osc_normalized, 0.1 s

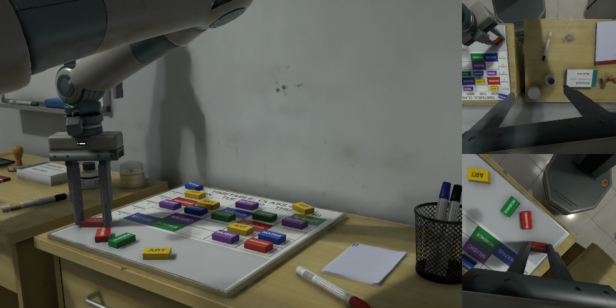R 508 -64 776, 0 0 -100, -41 91 0, 43. L 723 107 993, 0 0 -100, 0 100 0, 128. Base. Camera -201 -762 1107, 86 47 -22, 48 -88 -3

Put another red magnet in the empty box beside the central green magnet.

[0.001, -0.002, 0.056, -0.001, 0.002, 0.007, 0.38, 0.000, 0.000, 0.000, 0.000, 0.000, 0.000, -1.00, 0.000, 0.000, 0.000]
